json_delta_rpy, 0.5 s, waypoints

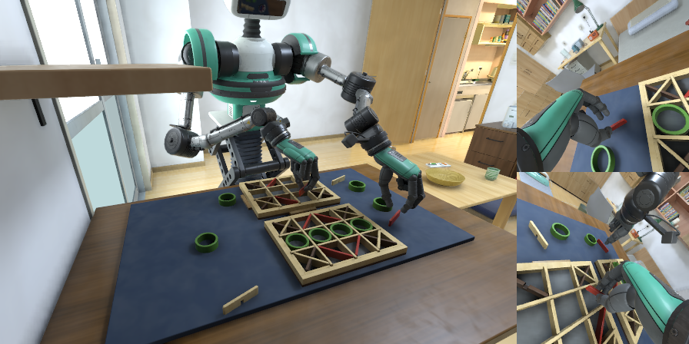R 504 -52 65, 18 -1 -98, 81 57 14, 0, tips 15 40 124, 23 55 125, 6 55 125, -10 43 56, -22 42 51. L 682 98 61, 11 4 -99, -93 -34 -12, 20, tips 15 -30 124, 24 -64 126, 7 -64 126, -10 -40 66, -22 -39 59. Base. Camera 1019 -441 384, -83 40 -40, 44 90 -1

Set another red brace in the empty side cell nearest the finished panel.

{"right": {"position": {"x": 0.0, "y": 1.6, "z": -7.0}, "rotation": {"roll": -1.4, "pitch": 1.1, "yaw": 2.8}, "thumb": {"thumb_x": 2.1, "thumb_y": 18.3, "thumb_z": -7.2}, "index": {"index_x": -1.9, "index_y": -10.1, "index_z": -3.9}, "middle": {"middle_x": -0.5, "middle_y": -9.3, "middle_z": -4.6}, "ring": {"ring_x": -0.2, "ring_y": 0.3, "ring_z": -0.3}, "little": {"little_x": 0.7, "little_y": -0.9, "little_z": -0.3}}, "left": {"position": {"x": -0.1, "y": 0.0, "z": 0.1}, "thumb": {"thumb_x": 0.0, "thumb_y": 0.5, "thumb_z": 0.0}, "index": {"index_x": 0.0, "index_y": -0.1, "index_z": 0.0}, "middle": {"middle_x": 0.0, "middle_y": -0.4, "middle_z": 0.0}, "ring": {"ring_x": 0.0, "ring_y": 0.0, "ring_z": 0.1}, "little": {"little_x": 0.2, "little_y": 0.0, "little_z": 0.0}}, "base": {"forward": -0.1, "left": -0.1, "turn_left": 0.0}}
